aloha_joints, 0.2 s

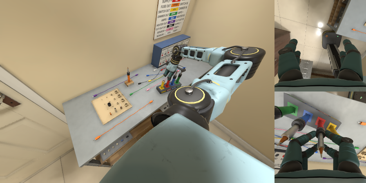R joints 69 113 -89 86 -78 68 63, 260 -664 133, 9 0 -100, 4 100 0, 16, tips 19 -15 130, 19 17 130, -19 5 127, -19 -5 128. L joints 136 67 -115 117 -67 98 -41, 391 268 328, 0 0 -100, 0 -100 0, 112, tips 19 66 131, 19 -66 131, -19 -66 131, -19 66 131. Torso joints 722. Base. Head -52 50. Camera 100 -62 619, 40 -51 -76, -78 -62 0
[2.366, 1.161, -2.007, 2.050, -1.165, 1.704, -0.722, 1.00, 0.019, 0.066, 0.131, 0.019, -0.066, 0.131, -0.019, -0.066, 0.131, -0.019, 0.066, 0.131, 1.213, 1.970, -1.554, 1.499, -1.356, 1.186, 1.102, 0.15, 0.019, -0.015, 0.130, 0.019, 0.017, 0.130, -0.019, 0.005, 0.127, -0.019, -0.005, 0.128, 0.722, 0.000, 0.000, 0.000, -0.901, 0.864]

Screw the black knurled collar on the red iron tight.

[2.366, 1.160, -2.007, 2.049, -1.165, 1.704, -0.722, 1.00, 0.019, 0.066, 0.131, 0.019, -0.066, 0.131, -0.019, -0.066, 0.131, -0.019, 0.066, 0.131, 1.213, 1.967, -1.553, 1.495, -1.354, 1.189, 1.083, 0.15, 0.019, -0.018, 0.130, 0.019, 0.019, 0.130, -0.019, 0.007, 0.127, -0.019, -0.007, 0.128, 0.722, 0.000, 0.000, 0.000, -0.899, 0.865]
